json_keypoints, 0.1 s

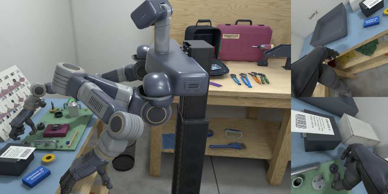R 664 -56 50, -7 6 -100, 77 64 -1, 25, tips 17 19 106, 16 74 107, 7 43 74, -10 40 66, -21 39 59. L 296 407 183, 0 0 -100, -100 0 0, 96, tips 15 12 123, 21 -106 124, 4 -106 125, -13 -107 122, -28 -104 102. Base. Camera 180 924 699, -8 -90 -42, -100 9 1
{"right": {"points": [672.2, -63.3, 169.1, 646.9, -70.2, 49.9, 681.8, -41.4, 49.4], "thumb": [16.6, 18.7, 106.3], "index": [16.3, 74.4, 107.5], "middle": [6.5, 43.5, 74.4], "ring": [-9.9, 40.2, 65.7], "little": [-21.4, 39.0, 59.4]}, "left": {"points": [296.3, 407.2, 302.5, 238.0, 407.4, 182.7, 354.0, 407.4, 182.4], "thumb": [15.1, 12.0, 123.1], "index": [21.1, -105.7, 124.2], "middle": [4.0, -106.2, 125.3], "ring": [-12.5, -106.9, 121.5], "little": [-28.1, -104.4, 102.2]}, "base": [0.0, 0.0, 0.000]}

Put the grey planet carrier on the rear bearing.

{"right": {"points": [672.8, -61.9, 160.4, 648.4, -69.2, 41.0, 683.2, -39.9, 40.7], "thumb": [16.4, 19.3, 106.2], "index": [16.7, 74.5, 107.4], "middle": [6.5, 43.5, 74.5], "ring": [-9.9, 40.2, 65.8], "little": [-21.2, 39.1, 59.5]}, "left": {"points": [296.0, 406.9, 302.5, 237.9, 407.1, 182.5, 353.9, 407.0, 182.4]}}
